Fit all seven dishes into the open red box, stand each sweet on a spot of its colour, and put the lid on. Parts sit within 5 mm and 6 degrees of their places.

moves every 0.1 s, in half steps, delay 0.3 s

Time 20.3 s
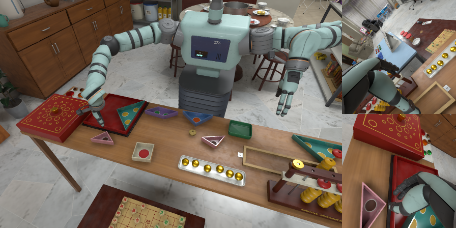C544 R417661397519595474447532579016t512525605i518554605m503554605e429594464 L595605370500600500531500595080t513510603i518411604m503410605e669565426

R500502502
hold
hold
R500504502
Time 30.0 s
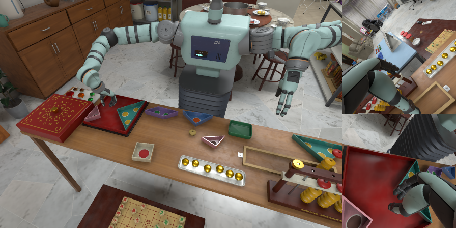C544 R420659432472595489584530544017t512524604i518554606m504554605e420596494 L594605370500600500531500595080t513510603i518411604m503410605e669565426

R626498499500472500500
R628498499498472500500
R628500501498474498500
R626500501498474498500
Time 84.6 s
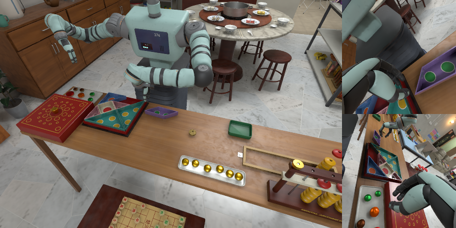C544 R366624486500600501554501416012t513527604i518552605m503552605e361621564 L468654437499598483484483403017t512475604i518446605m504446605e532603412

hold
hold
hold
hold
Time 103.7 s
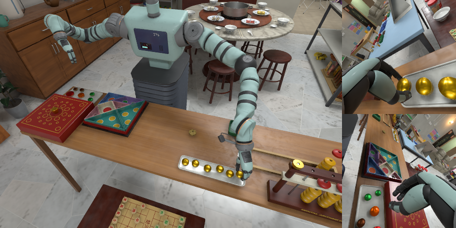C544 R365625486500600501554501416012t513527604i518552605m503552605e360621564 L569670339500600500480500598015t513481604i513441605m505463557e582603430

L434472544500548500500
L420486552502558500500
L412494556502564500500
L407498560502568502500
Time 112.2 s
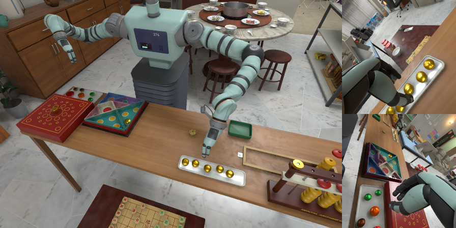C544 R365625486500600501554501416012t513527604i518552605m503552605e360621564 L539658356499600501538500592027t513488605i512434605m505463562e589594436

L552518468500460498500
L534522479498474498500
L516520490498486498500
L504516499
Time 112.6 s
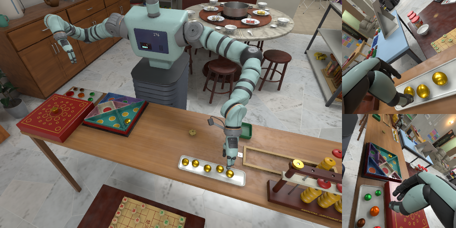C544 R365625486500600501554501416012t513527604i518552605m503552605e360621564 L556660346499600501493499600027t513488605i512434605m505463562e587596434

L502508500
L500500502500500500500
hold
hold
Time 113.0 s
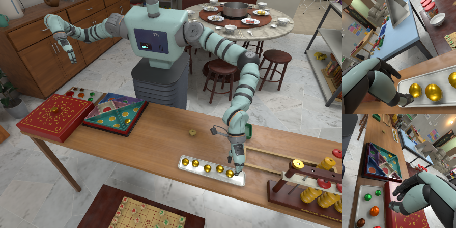C544 R365625486500600501554501416012t513527604i518552605m503552605e360621564 L561665343500600500480500598027t513488605i512434605m505463562e584599432

hold
hold
L498498502
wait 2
L500496502
hold
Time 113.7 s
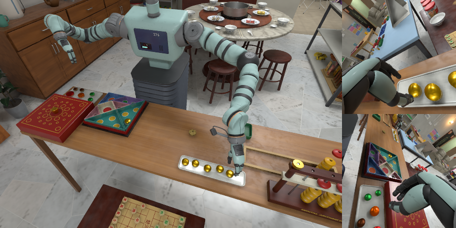C544 R365625486500600501554501416012t513527604i518552605m503552605e360621564 L561665343500600500480500598027t513488605i512434605m505463562e584600432

hold
L502506502
L502520502
L502534502
L502542502t500496500i500503500e489518494
L502534502t500494500i500505500
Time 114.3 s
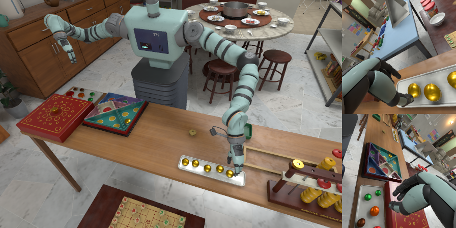C544 R365625486500600501554501416012t513527604i518552605m503552605e360621564 L561666343500600500480500598027t513488605i512434605m505463562e584600431

L502518502t500494500i500505500
Lt500495500i500505500
L500500502t500495500i500505500
L500498502t500495500i500505500
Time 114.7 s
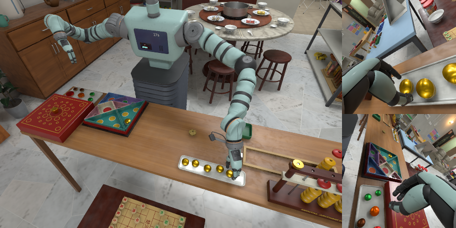C544 R365625486500600501554501416012t513527604i518552605m503552605e360621564 L561674342500600500480500598023t513485605i512436605m505463562e582604430

Lt500498499i501503499
Lt500495499i501506499m500500498
Lm500500497
L502494502t501493499i501507499
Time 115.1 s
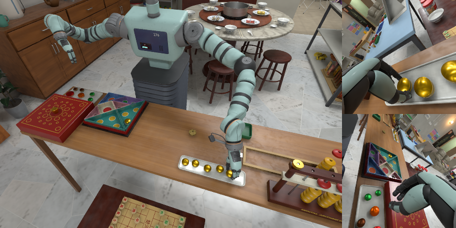C544 R365625487500600501554501416012t513527604i518552605m503552605e360621564 L561676343500600500480500598017t513481605i512440606m505463562e582605430

L502488502m500500497
L500478502
L500460502m500500497
L497446506
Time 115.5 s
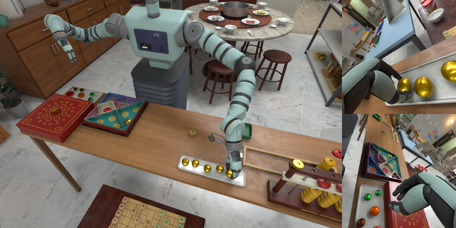C544 R365625486500600501554501416012t513527604i518552605m503552605e360621564 L561676343500600500480500598016t513481605i513441605m505463559e582604430

L485440516500502500500
L471440528500506500500
L450454546500510500500
L431472564500514500500
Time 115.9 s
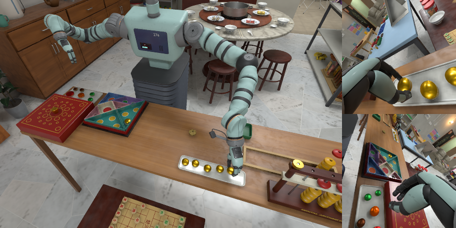C544 R365625486500600501554501416012t513527604i518552605m503552605e360621564 L561668343500600500480500598015t513481605i513441605m505463556e584600431

L417486575500518500500
L407496584502520500500
L404498588502520500500
L402498589502520500500
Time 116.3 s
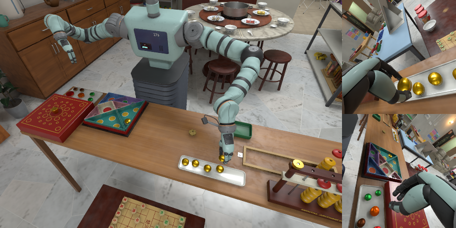C544 R365625486500600501554501416012t513527604i518552605m503552605e360621564 L550659352500600499487501599015t513481605i513441605m505463556e588594435

L402500589502520502500e486508486
L402500589502520502500
L402498589502520500500
L402498589502520500500
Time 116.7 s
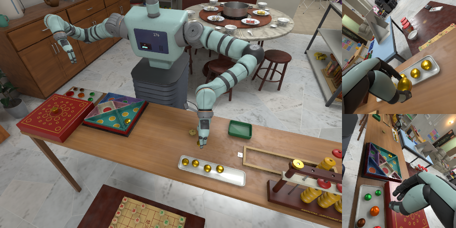C544 R365625486500600501554501416012t513527604i518552605m503552605e360621564 L529658371501600499502501600015t513480605i513441605m505463556e589594436

L402500589502520500500
L404500588500520500500
L404498588500520502500
L404498588502520502500e417538460
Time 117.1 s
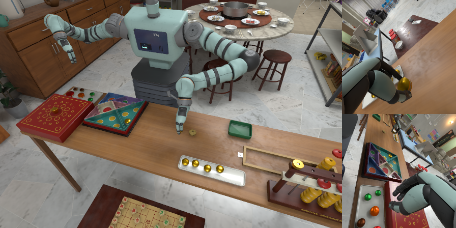C544 R365625486500600501554501416012t513527604i518552605m503552605e360621563 L508659390501600500517500599015t513480605i513441605m505463556e583599430

L405496586502520500500e405534462
L404496588500520500500e394536468
L404498588500520500500
L407500586502520500500
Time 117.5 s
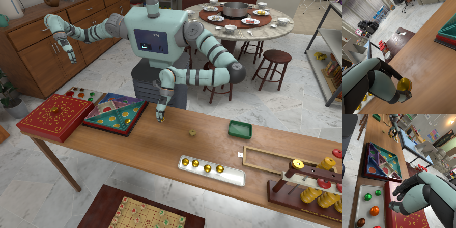C544 R365625486500600501554501416012t513527604i518552605m503552605e360621564 L486659409500600499531501595015t513481605i513441605m505463556e568608421

L416504579502520500500
L425512571500518502500
L444518554500512502500
L464522537502508500500
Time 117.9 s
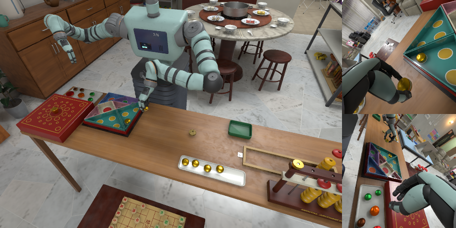C544 R365625487500600501554501416012t513527604i518552605m503552605e360621564 L465659427501600499545500589015t513480605i513441605m505463556e543616416

L483520519
L497516508
L502508502500500502500
hold
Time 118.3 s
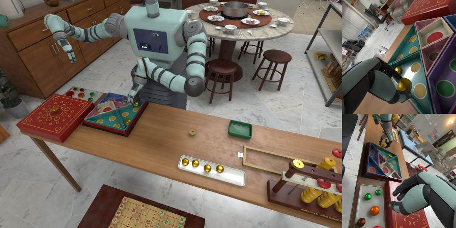C544 R364625487500600501554501416012t513527604i518552605m503552605e360621564 L452663439501600499554500584015t513480605i513441605m505463556e526622418

hold
hold
hold
L504496501
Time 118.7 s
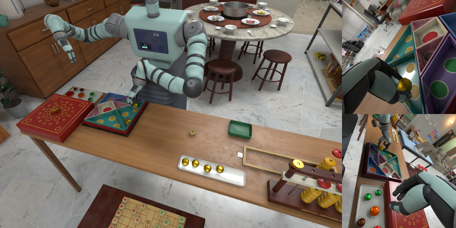C544 R365625487500600501554500416012t513527604i518552605m503552605e360621564 L450666440500600500554500584015t513480605i513441605m505463556e526624419

hold
L504498501
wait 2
Lt502493499i500506499m500499499
hold
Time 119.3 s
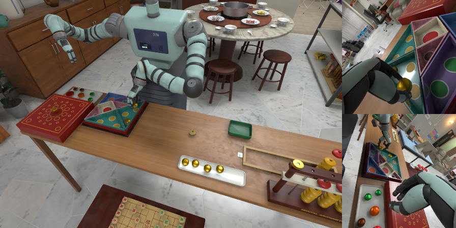C544 R365625487500600501554500416012t513527604i518552605m503552605e360621564 L451666440500600500554500584015t513480605i513441605m505463556e526624419

L504502503
L504508503
L504514503
L504520503
L504524503
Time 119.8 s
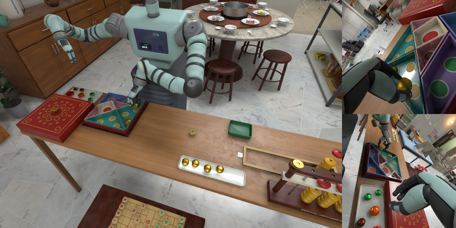C544 R365625487500600501554500416012t513527604i518552605m503552605e360621564 L451666440500600500554500584016t514480605i512441605m505462555e526624419

L504522503t499494499
L502514502
L502506500t500497499i501503499
L502500500t501500500i500501500
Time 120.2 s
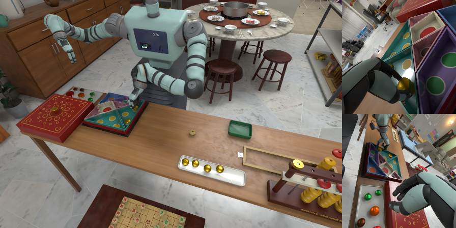C544 R365625487500600501554500416012t513527604i518552605m503552605e360621564 L451671440500600500554500584016t515480605i512441605m505462555e527627420

L502496500t501501500i500499500
Lt501501500i500498500
Lt500502500i500498500
Lt500503500i500497500
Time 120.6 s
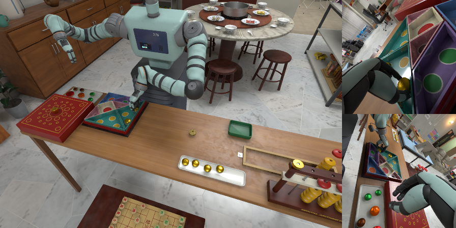C544 R365625487500600501554500416012t513527604i518552605m503552605e360621564 L451674440500600500554500584017t514481605i513440605m505462555e528628421

Lt500504500i500497500
Lt499503500m500501504
Li500499500m500500505
L502492502t498501500m500500505
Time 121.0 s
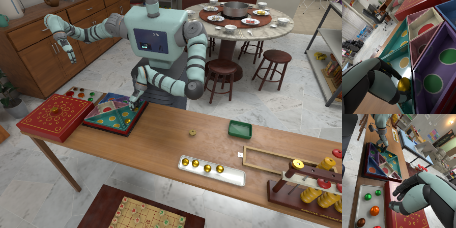C544 R365625487500600501554500416012t513527604i518552605m503552605e360621564 L451674440500600500554500584021t515483605i512437605m505462555e528628421

L502482502m500500504
L502466500t499502500i500498500e494480489
L502446500e490468484
L502434502e489462482
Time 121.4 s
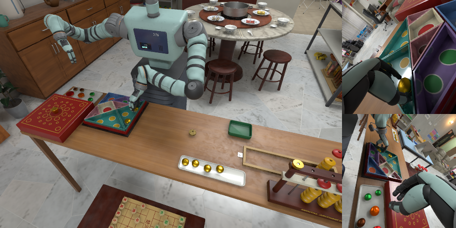C544 R365625486500600501554500416012t513527604i518552605m503552605e360621564 L451673441500600500554500584024t513486605i512436605m505463560e528628421

L502430502
L502440500
L502458500
L504476501
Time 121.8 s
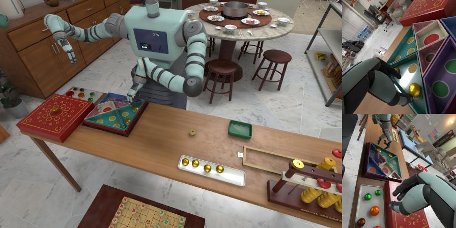C544 R365625486500600501554500416012t513527604i518552605m503552605e360621564 L451661441500600500554500584026t513487605i512434605m505463562e526622418

hold
hold
hold
B500496500
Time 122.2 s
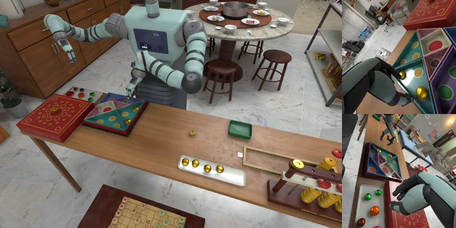C544 R365625487500600501554500416012t513527604i518552605m503552605e360621564 L451653440500600500554500584026t513487605i512434605m505463562e524615416

B500483500
B500468500
B500458500
B500458500
B500469500
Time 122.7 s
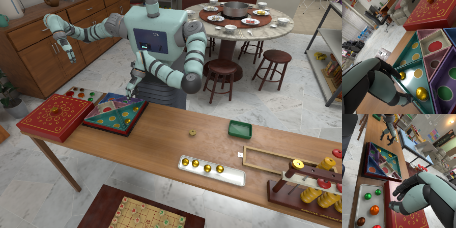C544 R363624487500600501554501416012t513527604i518552605m503552605e358621565 L450654441500600500554500584026t513487605i512434605m505463562e521615416

B500485500
L521496495
hold
hold
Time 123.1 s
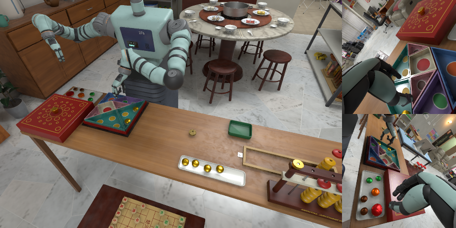C544 R343626494501600500554500416012t513527604i518552605m503552605e342621570 L430654447501600499554500584026t513487605i512434605m505463562e505615422

hold
hold
hold
hold
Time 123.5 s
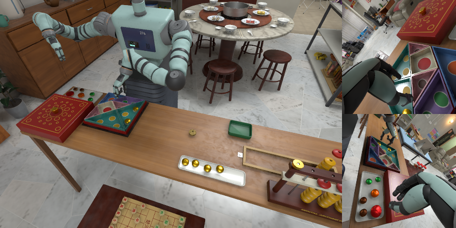C544 R347624492500600501554501416012t513527604i518552605m503552605e341621570 L433653446500600500554500584026t513487605i512434605m505463562e505615422

hold
R504496501 L510498489500498500500
L512498476500494500500
L524496455500490500500
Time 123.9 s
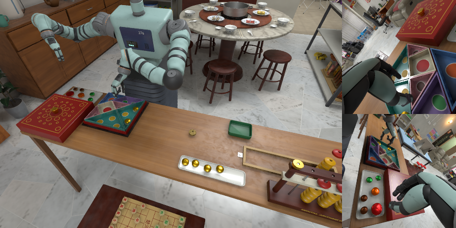C544 R345625493500600501554500416012t513527604i518552605m503552605e341621570 L431653447500600500554500584026t513487605i512434605m505463562e504615422

L538496431500486500500
L550498409500482500500
L558500394500478500500
L563498387498476502500
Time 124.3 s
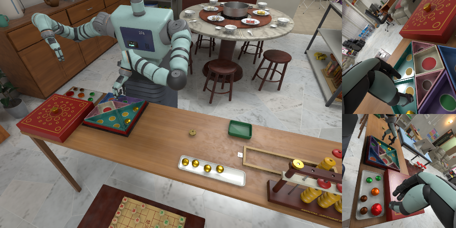C544 R345625493500600501554500416012t513527604i518552605m503552605e341621570 L434653441501600500551500586026t513487605i512434605m505463562e510614421

L565498387498474502500
L569498392500474500500
L572498394500474500500
L578496397498472500500
